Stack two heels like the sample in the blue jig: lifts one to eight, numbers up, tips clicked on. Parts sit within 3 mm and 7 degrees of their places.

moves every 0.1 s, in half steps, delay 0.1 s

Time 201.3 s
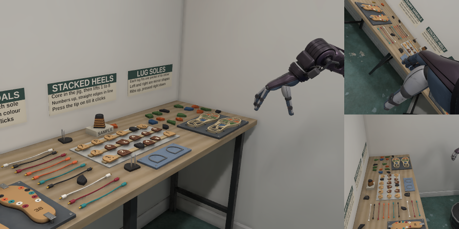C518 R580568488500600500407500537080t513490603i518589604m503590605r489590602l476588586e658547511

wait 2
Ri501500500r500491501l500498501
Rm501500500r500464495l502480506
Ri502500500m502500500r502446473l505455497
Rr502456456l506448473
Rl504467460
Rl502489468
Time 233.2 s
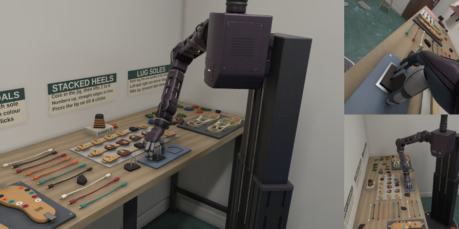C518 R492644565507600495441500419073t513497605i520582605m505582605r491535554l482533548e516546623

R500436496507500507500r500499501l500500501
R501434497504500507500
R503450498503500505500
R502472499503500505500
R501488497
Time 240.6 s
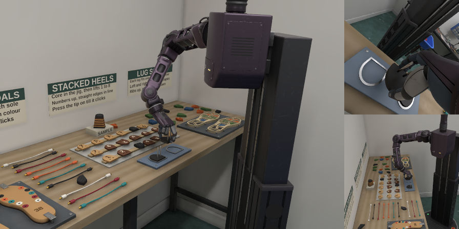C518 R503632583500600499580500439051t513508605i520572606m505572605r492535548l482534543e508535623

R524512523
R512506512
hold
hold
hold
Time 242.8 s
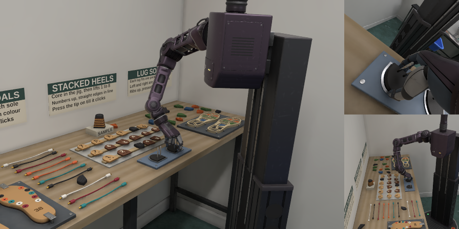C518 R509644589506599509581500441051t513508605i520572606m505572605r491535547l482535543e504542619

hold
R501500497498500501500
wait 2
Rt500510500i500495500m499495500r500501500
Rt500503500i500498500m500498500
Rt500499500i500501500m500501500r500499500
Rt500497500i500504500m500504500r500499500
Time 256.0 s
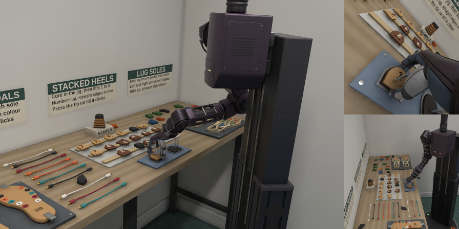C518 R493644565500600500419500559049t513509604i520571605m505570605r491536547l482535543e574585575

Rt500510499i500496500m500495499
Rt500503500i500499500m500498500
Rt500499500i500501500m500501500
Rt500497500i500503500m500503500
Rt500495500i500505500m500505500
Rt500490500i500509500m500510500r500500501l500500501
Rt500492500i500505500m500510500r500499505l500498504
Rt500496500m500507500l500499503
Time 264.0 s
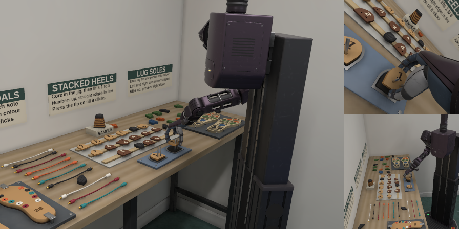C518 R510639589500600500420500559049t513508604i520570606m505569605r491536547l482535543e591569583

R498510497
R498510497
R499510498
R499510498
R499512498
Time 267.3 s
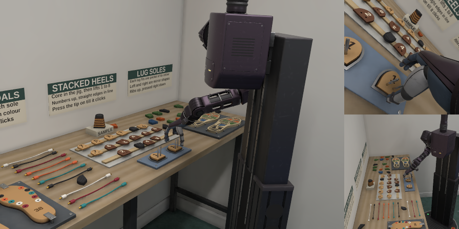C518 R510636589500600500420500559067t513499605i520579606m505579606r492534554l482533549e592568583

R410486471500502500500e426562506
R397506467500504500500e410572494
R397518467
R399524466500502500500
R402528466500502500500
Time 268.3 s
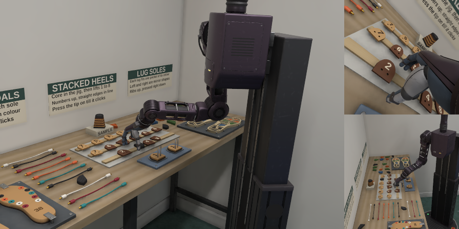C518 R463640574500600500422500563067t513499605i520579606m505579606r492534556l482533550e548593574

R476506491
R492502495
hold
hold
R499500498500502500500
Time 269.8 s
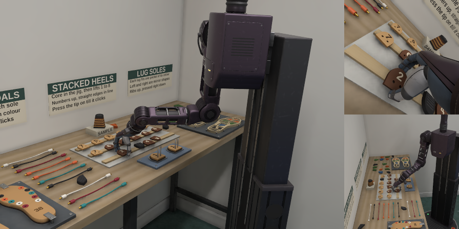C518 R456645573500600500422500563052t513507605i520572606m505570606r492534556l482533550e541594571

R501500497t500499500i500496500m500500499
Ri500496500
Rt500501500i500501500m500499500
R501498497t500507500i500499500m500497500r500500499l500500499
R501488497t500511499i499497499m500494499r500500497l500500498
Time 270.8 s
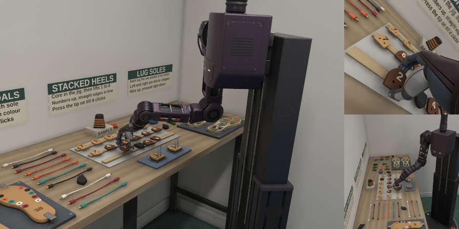C518 R461639572500600500422500563048t513508604i520568605m505568605r492534553l482533548e546594572

R588462479500496500500i499494499r500500498l500500498e583480513
R588468479500496500500
R583482482502496499500r500500498l500500498
R572496484
R553502486500498500500
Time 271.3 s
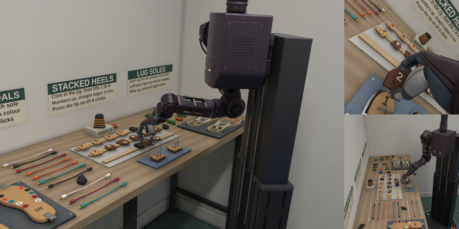C518 R484630567500600500420500560047t513508605i520568605m505568605r492533550l482533545e568589573

R531504490r500501499l500501499
R513504494
hold
hold
R499502498r500501499l500501499
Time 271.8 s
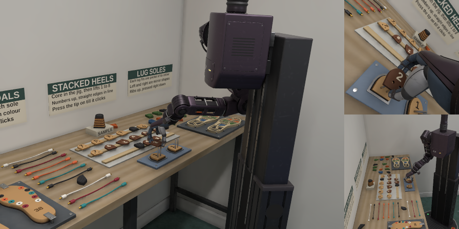C518 R492630565499600500419500559047t513508605i520568605m505568605r492534548l482534543e576585572

R501506497500502500500
R501508497
R501510497
R499512498r499501499
R499512498
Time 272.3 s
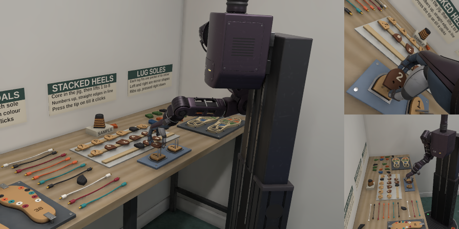C518 R492632565500600500420500560047t513508605i520568605m505568605r492535547l482535543e576585572

R499510498
R499510498
R499510498
R499512498
R499512498e496502505
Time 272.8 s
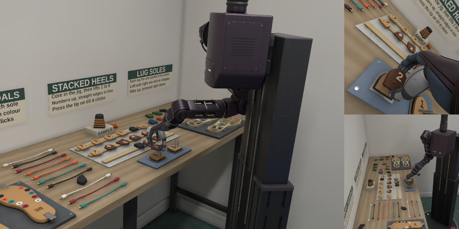C518 R492635565499600500420500560047t513508605i520568605m505568605r491536547l481535542e576585571

R499510498e496502505
R499510498e497502502
R499512498e497500499
R498512497e495500503
R498510497e494500509
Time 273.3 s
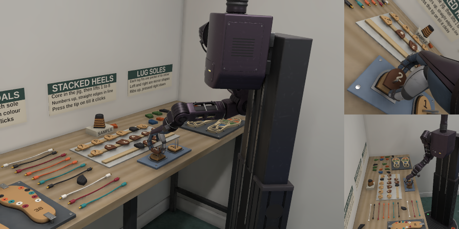C518 R492638565500600500420500560047t513508605i520568605m505568605r491536547l481535542e576585572

R499510498e492500514
R499510498e492500517
R499510498e492500514
R499512498
R499512498
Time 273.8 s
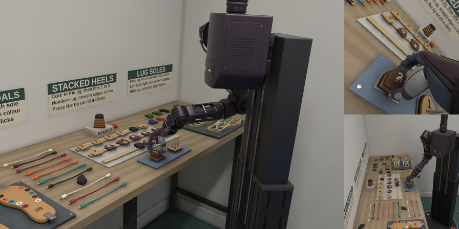C518 R492641565499600500420500560047t513508605i520568605m505568605r491536547l481535542e574585575

R499510498
R499506498
hold
hold
Rt501510500i499496500m500495499
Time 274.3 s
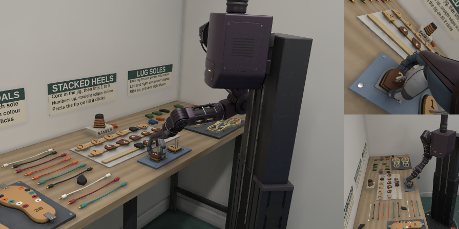C518 R492643565499600500420500560047t513508605i520568605m505568605r491536547l481535542e574586575

Rt500503500i500498500m500498500
Rt500499500i500501500m500501500
Rt500497500i500503500m500503500
Rt500495500i500505500m500505500
Rt500491500i500510500m500512500r500499503l500499503
Rt500495500m500509500
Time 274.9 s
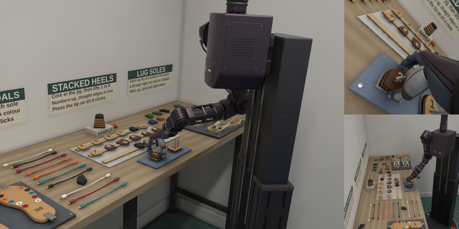C518 R492643565499600500420500560054t513504605i520571605m505571605r491536547l481535542e574586575

Rm500505500r500499506l501498505
Rt500501500r500499503l500499502
Rl501498503
R499498498r500500502l501499502
R499490498
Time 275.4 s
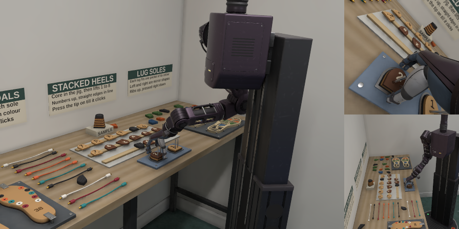C518 R492643565500600500420500560067t513499605i520579605m505579606r491534552l482533547e574586575

R501476497
R499450498r500500502l500500501
R495434503e503498498
R470448523502498499500e483506503
R444474546502494499500e456512527
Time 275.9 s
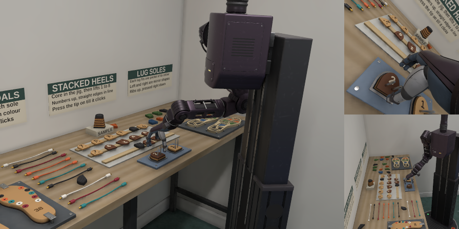C518 R492633566499600500420500560067t512499605i520579605m505579606r491534555l482532549e575585575

R429498560499492498500
R424514563500490500500
R424522563500490500500
R427526561500492500500
R427528561501492502500
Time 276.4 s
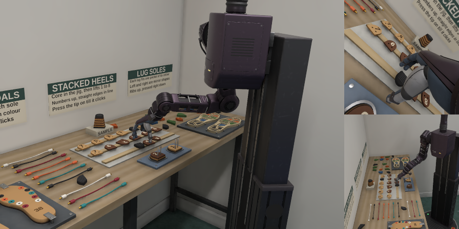C518 R472634583501600500415501553067t512499605i520579605m505579606r491534555l482532550e556587588

R429528560501492502500
R432524558500492500500
R441520550500492500500
R459516537
R476508522501498502500
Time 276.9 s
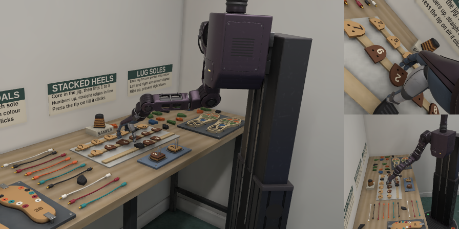C518 R456640597501600500412501547067t512499605i520579605m505579606r491534555l482532550e543585594

R491502508501498502500
R498500501
hold
hold
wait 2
R502500496
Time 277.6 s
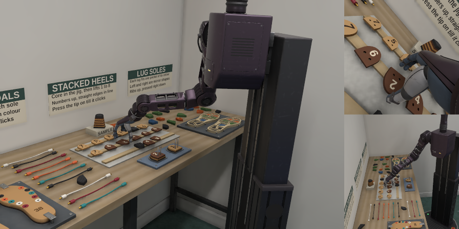C518 R453642600500600500411500546067t512499605i520579605m505579606r491534555l482532550e540585595

hold
hold
hold
R502514496500498500500t500504500i500495500m500495500
R505526497
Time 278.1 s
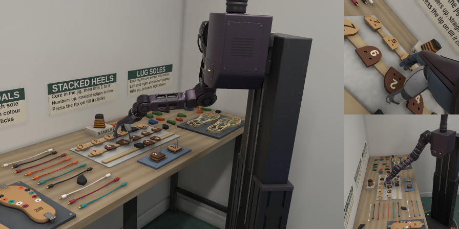C518 R453642600500600500411500546067t512500605i520579605m505579606r491534555l482532550e540585595

R503520498500498500500t500504500i500495500
Rt500504500i500495500m500495500
Rt500504500i500495500m500495500
Rt500504500i500495500m500495500
Rt500504500i500495500m500495500
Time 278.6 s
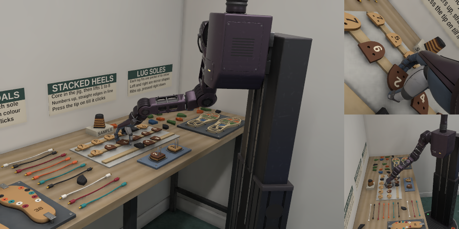C518 R454645600500600500411500545052t513506605i520571605m505571606r491534555l482532550e540585594

Rt500499500i500495500m500498500
Rt500504500i499499500
Rt500510500i499498500m500497499r500500498l500501499
Rt501515499i499496499m500495498l501500498
R501496497t501513499r500500498
R501486497t501513499i500493500m500493499r500500498l501501498e500492512
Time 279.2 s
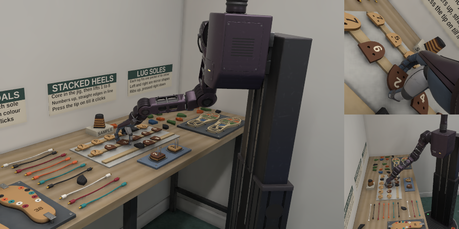C518 R454645600500600500411500545049t513507605i520569605m505569605r491534554l482533549e540585594

R501476497500494500500i500493500r500500498l501500498
R503474498500476500500t500512499r500500498
R506476499500456500500r500500498l500500498
R510484496500438500500
R510492494500426500500r500500498l500500498
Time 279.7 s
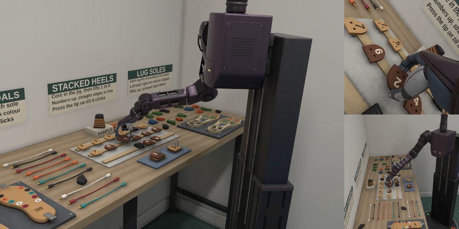C518 R455640600500600500404500529048t513507605i520568605m505569605r492534551l483533546e542579603

R515496493500422500500
R519494493497422499500r500501498l500501498
R521492496497432499500
R523492503500444500500e454430533
R523492500503450501500
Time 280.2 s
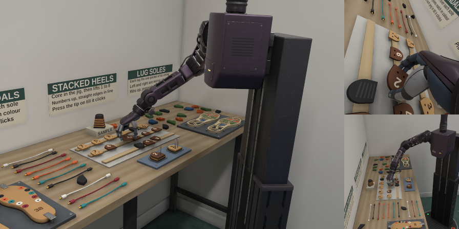C518 R459639598500600499407500462048t512507605i520568605m505569605r492535548l482534543e531555622

R528490492500446500500r500501499l500501500
R545486486500430500500
R562484483498418501500
R574482483498414501500
R578480482499412498500
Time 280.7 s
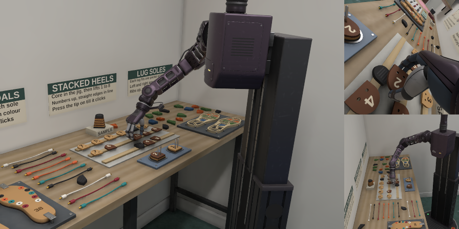C518 R469636597500600501443500418048t512507605i520568605m505569605r492536548l482535543e531551625

R580480481499412498500
R581480483500414500500
R583482482502414499500
R581484483502414499500e488476507
R579490484502416499500
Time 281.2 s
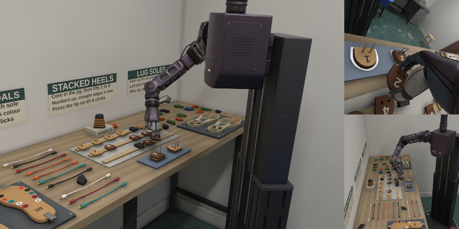C518 R491631593499600500519500402048t512507605i520568605m505569605r492536547l482535543e532545627

R573494486501420497500
R562500486499432498500
R548502490500448500500
R531502493502466499500
R517502494502482499500
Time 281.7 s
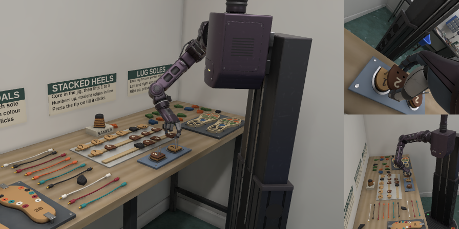C518 R508630589500600499575500434048t512507605i520568605m505569605r492536547l482535543e531543628

R507502496500492500500t502513499r500501499
hold
hold
hold
R501502497500502500500
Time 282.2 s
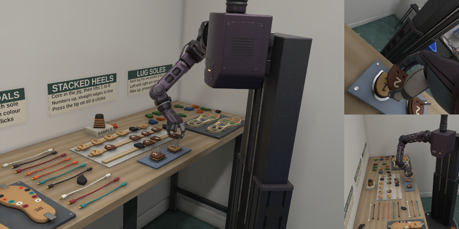C518 R511630589500600500581500441048t513507605i520568605m505568605r492536547l482535543e531544627

R501506497500504500500
R501508497
R502510499
R501510497t500513499
R501510497
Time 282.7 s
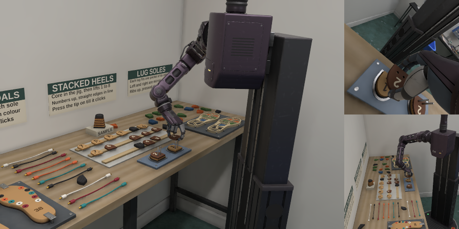C518 R511632589500600500580500440048t514507605i520568605m505568605r492537547l482535543e531545627

R499510498
R499510498
R499512498
R501512497
R501510497
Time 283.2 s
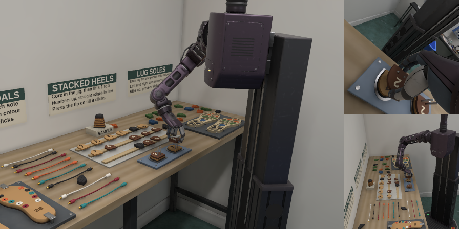C518 R511635589500600500580500440048t513507605i520568605m505568605r492537547l482535543e532548626

R499510498
R499510498
R501510497
R501510497
R499510498t499513499m500494499
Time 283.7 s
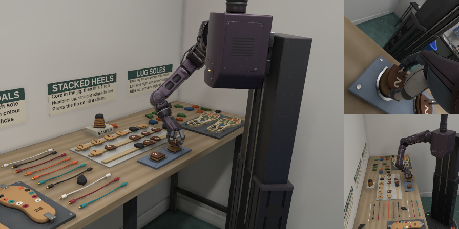C518 R511638589500600499580500440048t513507605i520568605m505568605r492537547l482535543e532550625

R499510498
R501512497
R501512497
R499510498
R499510498
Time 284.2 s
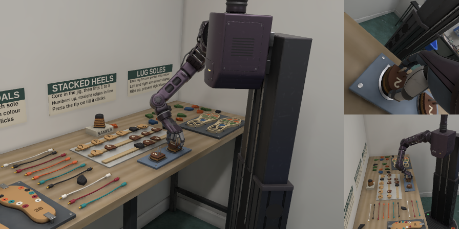C518 R511641589500600500580500440048t512507605i520568605m506569605r492537547l482535543e532553624

R501510497
hold
hold
Rt501511499i500495499m499495499
Rt501504500i500498500m500498500
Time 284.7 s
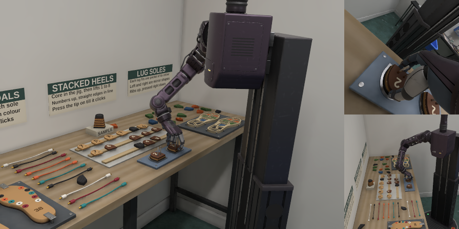C518 R511643589500600500580500440048t512507605i520568605m506569605r492537547l482535543e533555623

Rt500499500i500501500m500501500
Rt500497500i500503500m500503500
Rt500496500i500505500m500505500
Rt500493500i500509500m500509500r500499503l500500501
Rt500496500m500507500l501498504
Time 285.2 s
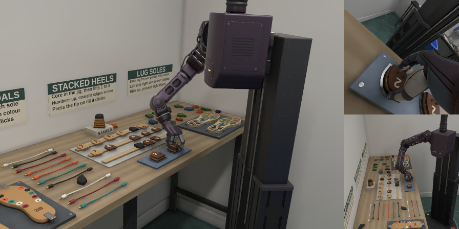C518 R511643589500600500580500440054t512504604i521571605m505572605r492537547l482535543e533555623

Rr500498506l500499503
Rr500500503
Ri499500500r500501503l501499502
Rt501500500r500500502l501499503
R500490500
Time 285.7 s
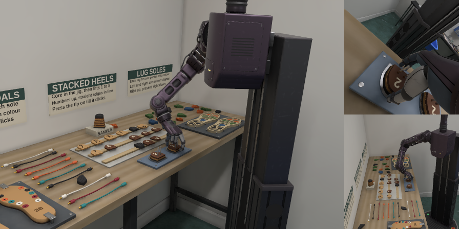C518 R511643589500600500580500440065t512500604i520578605m505578605r492535552l482534547e533555623

R500474500
R499450498500502500500r500499501l500500501
R494428499500506500500l500500501
R463442509500530500500
R428474521500558500500r500500501
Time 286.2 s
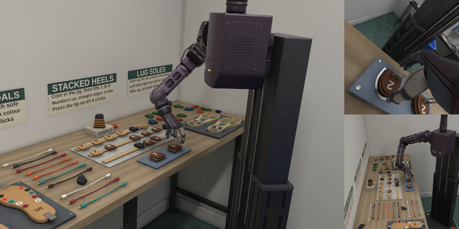C518 R510633589500600500579500438065t513500604i520578605m505578605r492534555l482533549e532546627

R406498530500578500500
R397510531500584500500
R397516531500584500500
R398518529500586500500
R407518529500588500500
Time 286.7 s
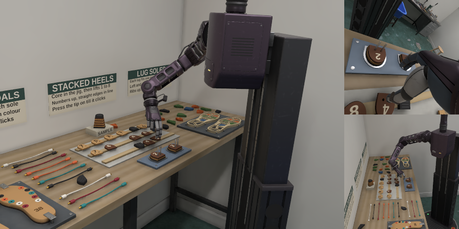C518 R487632596500600500524500403065t513500604i520578605m505578605r492534555l482533550e530548626

R417516525501588502500
R428514521501586502500
R434514519503588501500e501508497
R440512518503588501500e496500500
R443510514501586502500e489494502
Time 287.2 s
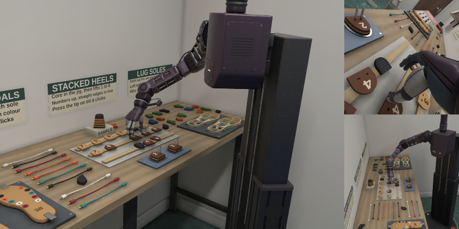C518 R465636604501600500446500416065t513500604i520578605m505578605r492534555l482533550e529554623

R451510511501574502500
R461508510501560502500
R466506507500552500500e482498497
R467504504500552500500e497522488
R463506504500558500500e512552474
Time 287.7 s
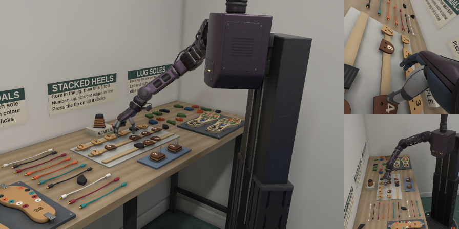C518 R453638608501600500406501465065t513500604i520578605m505578605r492534555l482533550e525552623

R460508511501564502500
R456508516501570502500
R452508518503580501500
R453508515502578499500
R460508511502566499500
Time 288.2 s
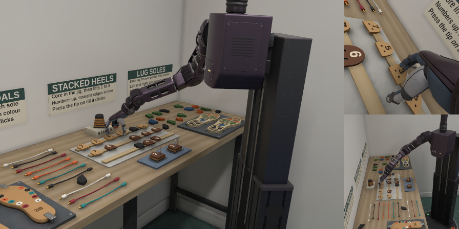C518 R441640611500600499403500525065t513500604i520578605m505578605r492534555l482533550e526570611

R469506507502548499500
R482504504501530502500
R491502501501516502500
hold
hold
